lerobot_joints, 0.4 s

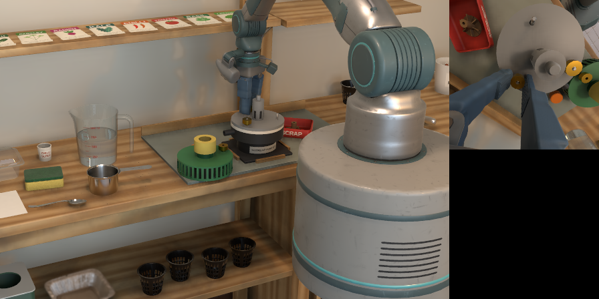R joints -13 62 73 0 44 -32, 688 152 115, 1 0 -100, -70 71 0, 23. Torso joints 326. Base. Camera -1252 515 867, 90 -14 -41, -15 -99 2
{"j1.pos": -13.0, "j2.pos": 62.3, "j3.pos": 73.1, "j4.pos": 0.2, "j5.pos": 43.9, "j6.pos": -31.9, "grip.pos": 26, "t1.pos": 326.4, "forward.pos": 0.0, "left.pos": 0.0, "turn_left.pos": 0.0}

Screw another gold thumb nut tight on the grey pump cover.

{"j1.pos": -13.1, "j2.pos": 62.6, "j3.pos": 72.6, "j4.pos": 0.0, "j5.pos": 44.2, "j6.pos": -18.7, "grip.pos": 17, "t1.pos": 326.4, "forward.pos": 0.0, "left.pos": 0.1, "turn_left.pos": 0.0}
